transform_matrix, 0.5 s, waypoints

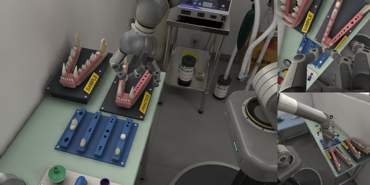R 484 -131 164, 24 -6 -97, -95 -23 -22, 4, tips 0 -16 175, 30 95 177, 0 12 178, -30 95 176. Base. Camera 480 554 746, -4 -72 -70, -100 1 5
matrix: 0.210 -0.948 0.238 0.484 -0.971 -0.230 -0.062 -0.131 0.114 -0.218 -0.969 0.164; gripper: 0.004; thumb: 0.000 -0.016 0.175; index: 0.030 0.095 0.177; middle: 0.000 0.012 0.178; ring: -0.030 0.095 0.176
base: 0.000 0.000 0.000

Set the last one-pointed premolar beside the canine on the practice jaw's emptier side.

matrix: -0.401 -0.915 -0.036 0.458 -0.916 0.401 0.020 -0.161 -0.004 0.041 -0.999 0.115; gripper: 0.000; thumb: 0.000 -0.007 0.172; index: 0.030 0.094 0.177; middle: 0.000 -0.002 0.172
